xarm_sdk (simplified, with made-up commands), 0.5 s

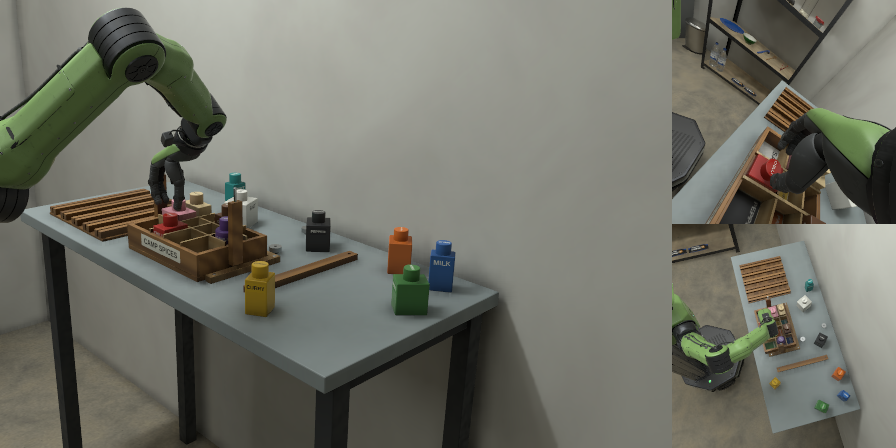R 437 -231 126, 2 2 -100, 27 96 3, 38, tips 14 20 125, 24 74 126, 6 73 125, -10 42 61. Base. Camera -650 -1185 557, 84 44 -32, 47 -88 4
arm.set_servo_cartesian([437.0, -231.0, 126.3, 178.4, 1.0, 164.2])
arm.set_gripper_position(336)
arm.move_thumb(14.4, 20.5, 124.5)
arm.move_index(23.6, 73.7, 125.9)
arm.move_middle(6.0, 73.1, 125.2)
arm.move_ring(-9.9, 41.5, 60.7)
base.move(0.0, 0.0, 0.0)

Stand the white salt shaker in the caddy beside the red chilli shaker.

arm.set_servo_cartesian([437.0, -231.3, 138.7, 178.5, 1.0, 164.2])
arm.set_gripper_position(333)
arm.move_thumb(14.6, 20.3, 124.5)
arm.move_index(23.6, 72.8, 124.9)
arm.move_middle(6.5, 73.3, 125.3)
arm.move_ring(-9.9, 40.5, 65.8)
